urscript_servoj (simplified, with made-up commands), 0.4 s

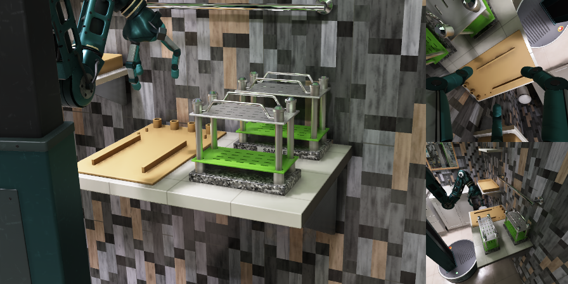R joints 11 6 139 -40 -113 -138, 373 -123 239, 15 -3 -99, -21 98 -6, 99, tips 0 -58 153, 50 29 153, -50 29 153. Torso joints 766. Base. Camera -945 -521 525, 93 18 -32, 18 -98 -3
servoj([0.1910, 0.1126, 2.4335, -0.6948, -1.9700, -2.4011])
rq_move(84)
set_thumb([0.000, -0.058, 0.153])
set_index([0.050, 0.029, 0.153])
set_middle([-0.050, 0.029, 0.153])
set_torso([0.766])
set_base([0.000, 0.000, 0.0000])

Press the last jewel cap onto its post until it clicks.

halt
